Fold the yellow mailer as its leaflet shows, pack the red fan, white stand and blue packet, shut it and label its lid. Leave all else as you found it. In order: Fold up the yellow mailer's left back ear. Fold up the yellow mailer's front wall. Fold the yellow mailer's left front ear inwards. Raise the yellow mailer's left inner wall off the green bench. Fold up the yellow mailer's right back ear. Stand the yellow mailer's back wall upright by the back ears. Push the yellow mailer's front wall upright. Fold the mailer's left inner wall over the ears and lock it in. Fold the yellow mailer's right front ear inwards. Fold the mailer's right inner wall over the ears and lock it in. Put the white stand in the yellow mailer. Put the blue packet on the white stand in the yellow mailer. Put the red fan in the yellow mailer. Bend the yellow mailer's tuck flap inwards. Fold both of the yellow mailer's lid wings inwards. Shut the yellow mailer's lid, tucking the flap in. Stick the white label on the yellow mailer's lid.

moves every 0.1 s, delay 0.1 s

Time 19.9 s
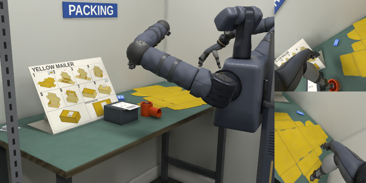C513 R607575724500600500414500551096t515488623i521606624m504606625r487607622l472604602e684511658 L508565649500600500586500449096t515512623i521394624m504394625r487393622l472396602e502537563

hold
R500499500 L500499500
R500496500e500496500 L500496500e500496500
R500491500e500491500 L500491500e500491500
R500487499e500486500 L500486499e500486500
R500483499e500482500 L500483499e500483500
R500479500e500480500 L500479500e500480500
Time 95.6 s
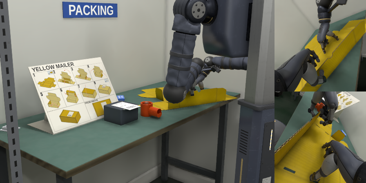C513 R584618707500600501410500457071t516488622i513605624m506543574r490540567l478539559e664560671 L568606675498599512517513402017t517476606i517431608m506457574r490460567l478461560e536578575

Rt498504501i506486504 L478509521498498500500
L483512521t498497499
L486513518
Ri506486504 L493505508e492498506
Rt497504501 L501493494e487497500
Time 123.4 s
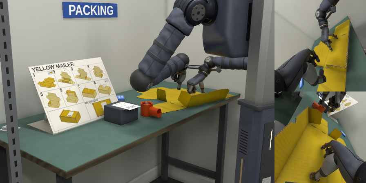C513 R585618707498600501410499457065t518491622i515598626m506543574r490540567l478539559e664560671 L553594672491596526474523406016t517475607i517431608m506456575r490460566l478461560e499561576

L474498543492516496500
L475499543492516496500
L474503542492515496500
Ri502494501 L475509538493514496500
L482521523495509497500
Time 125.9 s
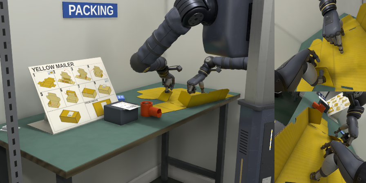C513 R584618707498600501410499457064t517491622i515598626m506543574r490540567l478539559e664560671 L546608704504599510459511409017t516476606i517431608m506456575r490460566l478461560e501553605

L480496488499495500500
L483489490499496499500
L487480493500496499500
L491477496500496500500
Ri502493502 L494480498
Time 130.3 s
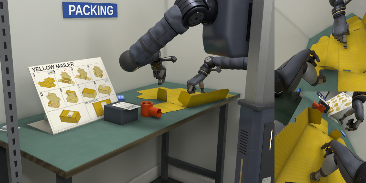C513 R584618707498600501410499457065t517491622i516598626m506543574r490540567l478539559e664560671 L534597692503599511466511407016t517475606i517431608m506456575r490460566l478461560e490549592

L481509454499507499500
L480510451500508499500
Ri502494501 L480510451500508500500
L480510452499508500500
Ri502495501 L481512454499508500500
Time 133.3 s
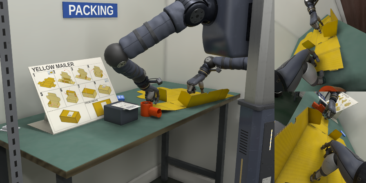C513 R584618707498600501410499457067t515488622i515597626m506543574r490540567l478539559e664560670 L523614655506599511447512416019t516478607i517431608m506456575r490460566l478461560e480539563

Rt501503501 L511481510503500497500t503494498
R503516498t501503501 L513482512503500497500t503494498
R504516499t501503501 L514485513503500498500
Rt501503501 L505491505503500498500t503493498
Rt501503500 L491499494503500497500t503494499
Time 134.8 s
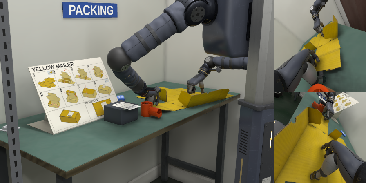C513 R584618707498600501410499457065t516491623i516599626m506543574r490540567l478539559e664560671 L524619657515596525449529419017t517475606i517430608m506456575r490460566l478461560e483543560

L504483504499500501500e491487505
Ri501493502 L505477506
L508475508
Rt500501500i501494501 L509476509499501500500
Ri501495501 L508481508t500500501
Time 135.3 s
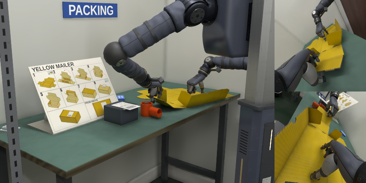C513 R584618707499600501410499457065t515491623i515598626m506543574r490540567l478539559e664560671 L528607659514596524448528419017t517475606i517430608m506456575r490460566l478461560e479538562

Ri501496501 L504490506
Ri501496501
Ri502497501
hold
Ri502498500 Lt501499499
L500500502i501505500
Ri501499500 L502497503501501499500t500499499
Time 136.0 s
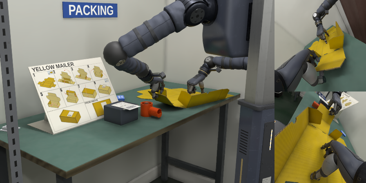C513 R585618707499600501410499457065t515491623i515599625m506543574r490540567l478539559e664560671 L529605660514596524448527419018t517476607i517431608m506456575r490460566l478461560e479538562

L504493504i501505500
Ri501498501 L503493504501501499500i500505500
Rt501500500i501497501 L503494503i500505500
L502496502i500505500
Rt502500500 L502497502499501500500i500505500
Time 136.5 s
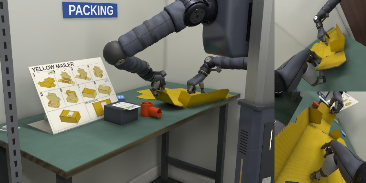C513 R585618707499600501410499456065t515491623i515599625m506543574r490540567l478539559e664560671 L531601661516595525447530420012t517476606i518440608m506456575r490460566l478461560e479537563

Ri501496501 L501498502i500505500
L500499502498500501500i501505500
Rt503501500 L500501501497499502500i501505500
L500503500496499502500i500501500
L501505499496499503500t501492498i501505496m500500498r500500498l501500499
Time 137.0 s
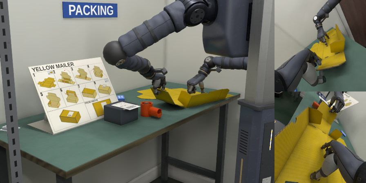C513 R585618707499600501410499456065t516491623i515599625m506543574r490540567l478539559e664560671 L532600661514597522447526420009t516476606i519447608m506456575r490460566l478461560e479538563

L501507499496499503500t502484494i503512491m500500497r500500497l501500497
Ri502495501 L500511499496498502500t503477490i504518486m500500497r500500497
L499514501497498501500t503480490i503513490m500500497r500500497l501500497
L500516502497499501500t504477487i504518487m500500497r500500497
L503515504495500503500i504519486m500500497r500500497l500500498
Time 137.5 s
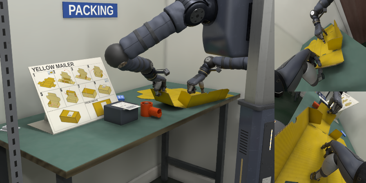C513 R585618707499600501410499456065t516491623i516599625m506543574r490540567l478539559e664560671 L532605660510598516448519417000t516467606i520451605m507456570r490460562l479461556e481541564

Ri501494502 L508509508492500505500m500500497r500500497l500500498
Ri501493502 L512502511490499506500t505478485i505520484m500500497l500500498
L510495510490499505500t505478484i505519483m500500497r500499497l500499498
L506490507492500504500
L504484506494501503500t505478483i505519481m500500497l500499498
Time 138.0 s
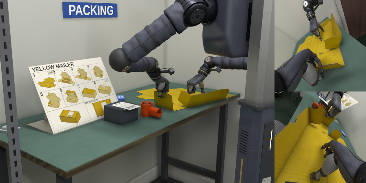C513 R585618707499600501410499456065t517491623i515599626m506543574r490540567l478539559e664560671 L536606662501600502447502415000t516466608i520452607m507454566r490459558l479460553e484545574

L506479507495501503500r500499499
L510477510495503503500
Ri501494501 L515478514494504504500
L520479518493505505500m500501499r499499499l500499500
L524481521492505505500
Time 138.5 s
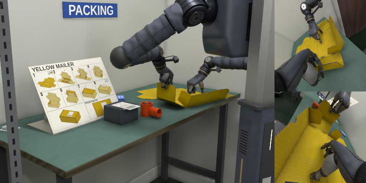C513 R584618707499600501410499456065t517491623i515599626m506543574r490540567l478539559e664560671 L541595667494600493442490419000t516466608i520452607m507454564r490458557l478459551e486544588

L527486524491505506500
L529492525491505506500
L529498526492504506500
Ri502494502 L528503525492503505500
Ri502493502 L526508523493501505500
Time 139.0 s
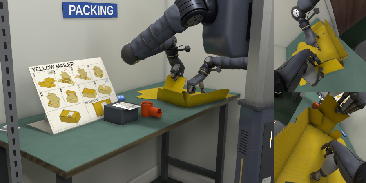C513 R584618707499600501410499456065t517491623i515599625m506543574r490540567l478539559e664560671 L556588678480596480436471429000t516466608i520452608m507455563r489457557l478459551e499543614

L521510519495499504500
L511509511
Ri502494501 L498506502501497498500i505520479
L479499487505497493500
Ri502495501 L467495478508497491500
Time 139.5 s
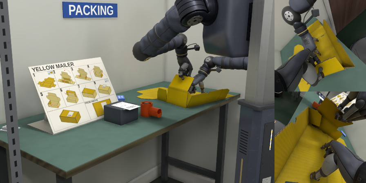C513 R585618707499600501410499456065t517491623i515599626m506543574r490540567l478539559e664560671 L562589683476594476436466431000t516465608i520452608m507455563r489456557l478459551e502543618

L475497484506497493500
Ri502494501 L490500495
hold
L500502503500499500500
Ri502494502
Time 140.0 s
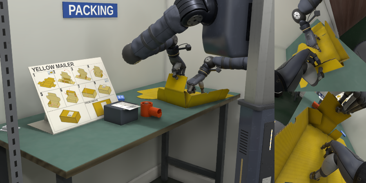C513 R584618707499600501410499457064t518492623i516599625m506543574r490540567l478539559e664560671 L555587677483597482435475428000t517465608i520452607m507455563r489457556l478459551e495544609

Ri502493502
hold
L497502500500499499500t503482488i504517484
L483503489504497495500t501493496i501507495e481499473
L466504477509495491500t500501500i500499500
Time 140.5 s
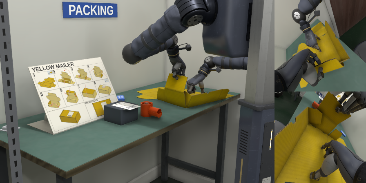C513 R584618707499600501410499457064t518492623i516598626m506543574r490540567l478539559e664560671 L552587675486598484436479426000t516465608i520452607m507455563r489457556l478459551e492543605

L465504475512495490500t500502500i500498501
L473501482513497490500t500503500i499497501
Ri501493501 L486492491512498490500t500504499i499497500
L495483498511499491500t500509500i498486500m500501505r500501504l500501503
L498478501511500491500t500512500i498481500m500501506
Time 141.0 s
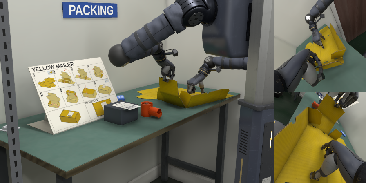C513 R584618707499600501410499457064t518492623i515598625m506543574r490540567l478539559e664560671 L542585667503600505439506421004t516470607i519447608m507455563r490457556l478459551e481541578

Ri501493502 L498478501511500491500t500509500m500501507r501503504l501502504
L498486501507500494500t500501499i499493499m500500506r500501505l501501504
Lt500497499m500500505r500501505l501501504
Lr500499503l501500503
Lr500500502
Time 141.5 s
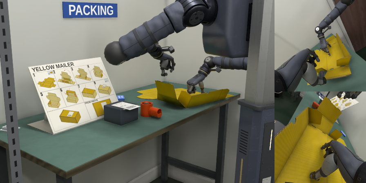C513 R584618707499600501410499457064t518492623i515598626m506543574r490540567l478539559e664560671 L542577667513597518440522423019t516477607i517430608m507457573r490460564l479461558e479539573

Ri502494501 Ll500500501
L499501502
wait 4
Ri502493502
hold
hold
hold
Ri502494501
hold
hold
Ri502494501
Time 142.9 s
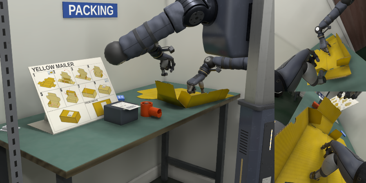C513 R584618707499600501410499457064t518492623i515598625m506543574r490540567l478539559e664560671 L542577667513598518440522423018t516477606i517430607m507457574r490460566l478461559e479539573

hold
hold
Ri502493502
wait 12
Lt501501503i500497505m499500503
Ri501494501 Lt501510512i500487514m499497520
Lt501523517i501474516m498476542
Lt499530512i503471509m499453543
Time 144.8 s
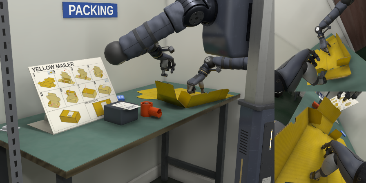C513 R584618707499600501410499457064t518492623i515598625m506543574r490540567l478539559e664560671 L542577667513598518440522423040t518488619i517414622m505452599r490460566l478461559e479539573

Lt498524504i505484503m501450527
Li506495500m502461508
Ri502493502 Lt499505499i504498500m501480501
Li502497499
hold
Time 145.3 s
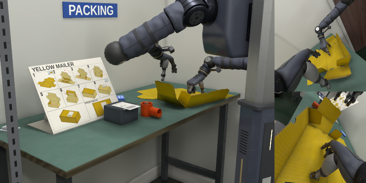C513 R584618707499600501410499457064t518492623i515598626m506543574r490540567l478539559e664560671 L542577667513598518440522423096t515512623i523395624m506394625r490460566l478461559e479539573

Rt499503502i501492502 Lt500499501i500503501m500502500
R503511498t498513501i500488500 L504502506499496500500t500495501i500507501m500505500
R503505498t498517494i500489496 L512502510497490501500i500506501
R504495500t498514493i501489495 L518502513496486501500t500495501i500502500m500501500
R505484503t499513486i501485487 L520501515496484502500t500486503i500506501m500506500r500500499l501500499
R504477508503501500500t500512487i501488485 L521501514496483502500t500498501i500501500m500501500r500500501l501500500
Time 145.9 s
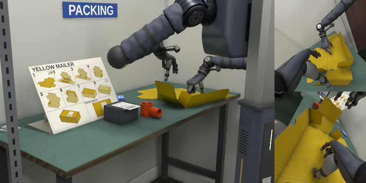C513 R585616707502600501410502456041t516509618i515586621m506543574r490540567l478539559e666559671 L547578671510598515453518414091t515506624i523401626m506399625r490460566l478461559e485547580

R506479515506502503500t501512491i501490489 L520501513495483502500t500488502i500507501m500507500r500500499l500500499
R508486521507502505500t501509496i501491496 L519503512495483502500t500505499i500497500m501500500r500500501l500500501
R511493525507502506500i501494499 L519505513496483502500t500495500i500503500m500505500r500500499l500500499
R511497528508502506500t500501500i500496500 L518509513496483502500t500508498i500496499m500497500r500500501l500500501
R512498528508502506500i500498500 L517512512495484501500
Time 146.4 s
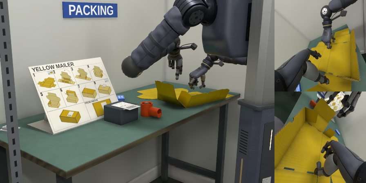C513 R589608717495599512409500460018t517524606i517571608m506543574r490540567l478539559e671556672 L557580678502600509483509402078t515498626i523406626m506405625r490460565l479461559e501558594

R511497527508502506500 L516516510495484501500
R511497526508503507500t500500499i500498499 L515520508496483501500
R511497527509503507500t501510497i502489496m500500498r500501498l500500499 L514527508496483500500i500499500
R511497527509502506500t500502500i500501500m500501500r500501500l501500500 L513534508496484500500
R511498527508502506500i499503501m500500501 L509541506497489500500e520509500
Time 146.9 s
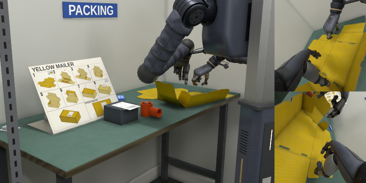C513 R595606733484595528407495463010t517528605i518563606m506543573r490540566l478539559e674556672 L565591683501600500514500401089t515505625i523401625m506401625r490460566l478461560e517565601

R511499526508502506500t500496501m500500501l500500501 L505547502498494500500e511508494
R509505523507502506500 L501546500e507507491
R507513519506502505500i500501500 L500542499
R505519513504502503500 L500532500
R502522506502501501500 L500522500
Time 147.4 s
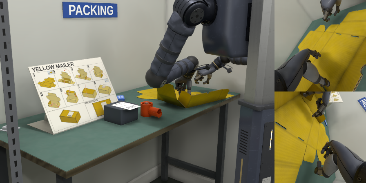C513 R600609746476588540407490466017t517525606i517569607m506544574r490541567l478539560e672557672 L567615684501600497523497403089t515505625i524401625m506401625r490460566l478461560e522569597

R500520501 L500516500
R500516500 L500518498
R499510500 L499519497m501497502
Lm502496502
Lt500499500m502495503
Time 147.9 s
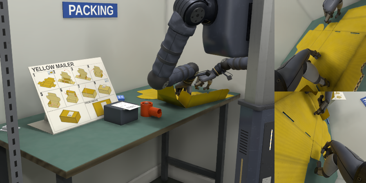C513 R600616746475588541407489466017t517525606i517569607m506544574r490541567l478539560e669558671 L567618685500600501523501403089t515507624i523401626m505404624r490460566l478461560e523569597

R500502502 Lm502494503
L499518496t500498500i501500500m503493503
Lm503492503
R500502503 Lt500497501m503491503
R499503505
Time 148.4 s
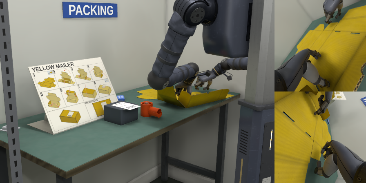C513 R600617746475588541406490466017t517525606i517569607m506544574r490541567l478539560e669558671 L567617685499600502523502403089t515507624i524401626m505404624r490460566l478461560e523570597

R499503505 Lm504490502
Lt501497501i499500500m504489502
hold
Lm504488502
Lm504487501
R499507503
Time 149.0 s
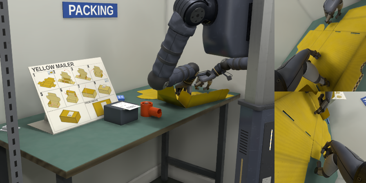C513 R600617747475588541406490466017t517525606i517569607m506544574r490541567l478539560e668558672 L567617685499600502523502403088t515505625i523401626m506404625r490460566l478461560e523570596

R498512502 Lt501498500m504486501
R498513502
R498511502 Lm505485501
R498508502
R497505501 Lm505485500
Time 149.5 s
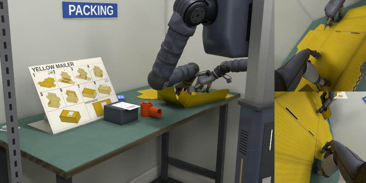C513 R599621746475588541406490466017t517525606i517569607m506544574r490541567l478539560e666559671 L567617685499600502523502403088t515505624i523401626m506403625r490460566l478461560e523570596

R494503499 L500519499m505484500
R491503497 L501519500
R493503497
R496503499 Lm504485500
hold
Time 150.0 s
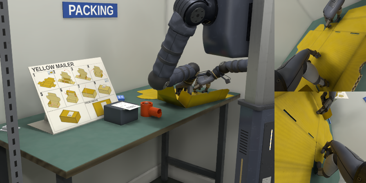C513 R597621745476588542406490466018t516523607i517569607m506544574r490541567l478539560e666560670 L568617685499600502523502403092t513506624i523401626m507396625r490460566l478461560e524570597

Rt502502499 Lm503488499
Lt503490502i500503501m500503501r500500499l501500499
R497501501 Lt503480502i500509501m498513501r500500497l501500497
R497497501t502503499 L498518498t503468502i500514502m498520502
R497493500 Lt504464501i500516502m499522502r500500497l501500497
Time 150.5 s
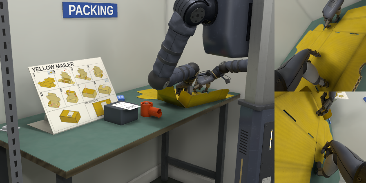C513 R597620745475588541406490466019t517523607i517569607m506544574r490541567l478539560e667559670 L568618686500600501522501403090t512504624i523404626m507393624r490460564l479461557e524570597

R496490499t502504498 Lt504468501i500513502r500500497l501499497
R494486497 Lt503476500i500509501m500514501r500500497
R491482495t502505498 Lt503486500i500505500m500508500r500500497l500500498
R487481492 Lt503495501i500501500m500504501r500500497l500500498
R484483490 Lt502502500i501499499m500502500l500500498
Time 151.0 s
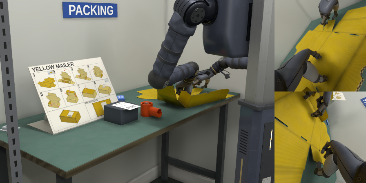C513 R595611743476587542406490466019t516523607i517569607m506544574r490541567l478539560e670559670 L568617686501600500522499402069t513491626i523409627m507404625r490460559l479460553e523569598

R482488488496500499500t502506498 Lt502505500i501497499m500501500r500499498l500499498
R480491487493499498500 L496521493t502508499i501496499m500499500
R479495487492499497500t503505499 Lt502509500i501495500r500498500l500499500
R479498486492499497500 L496520493t502511500r499499501l500500502
R479502486491499497500t503501501 Lt502511499i500497500m499498501r499500502l500500503
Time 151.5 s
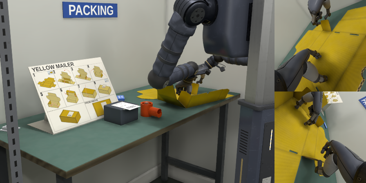C513 R585605736478592533406490466013t517529604i517569607m506544574r490541567l478539560e668558672 L568617686502600499522498402072t514491627i524404626m507404624r490458558l478459552e523569598

R478504486491499497500 Lt501512498r500501503
R479508485492499497500t502498502 Lr500501503l501501503
R480511486492499498500t501497503 Lt501512499r500500503
R482515488492500498500t500496502 Lr500500502
R484518490492500497500t500496502 Li500499499r500500502l500500501
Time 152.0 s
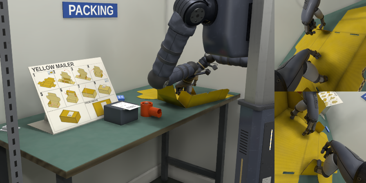C513 R575609727483597518406489466014t519527606i517569607m506544574r490541567l478539560e658558674 L568617686501600499522499402073t514492626i524403626m507405624r490459563l479461556e523569598

R487520492494499498500 Ll500500501
R489522494497499499500t499497501 Ll500500501
R493524496
R496524498 Lr500500501
R500511502497502499500t499499500 Lt501513498
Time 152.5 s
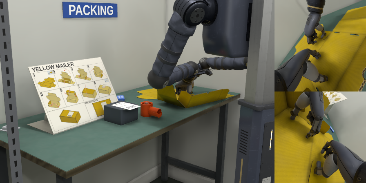C513 R571619723485598512406490467017t518524605i517569607m506544574r490541567l478539560e651559673 L568617686501600499522499402074t514492626i524402625m507404624r490459564l478461558e523569598

R503496504493504498500t498499502 Ll501500501
R507484510490506497500 L496520493m499498501
R510474514489507497500t500499502
R514476515492508498500
R517482517497508499500t500501500
